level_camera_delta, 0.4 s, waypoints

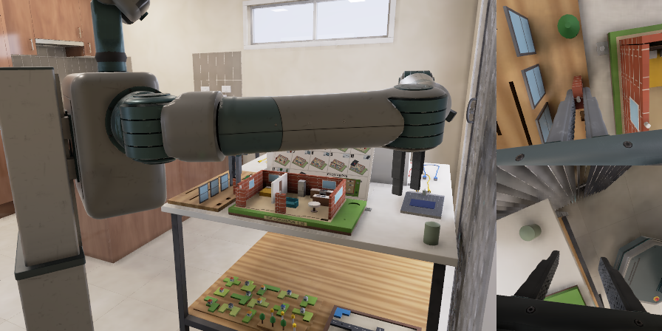R 404 300 912, 0 100 0, -84 0 -55, 66. L -59 427 1416, 0 100 0, 89 0 -45, 13. Base. Camera 478, 0 25 97, 100 2 0

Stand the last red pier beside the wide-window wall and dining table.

R500500500 L501477499500500500495 B500500500
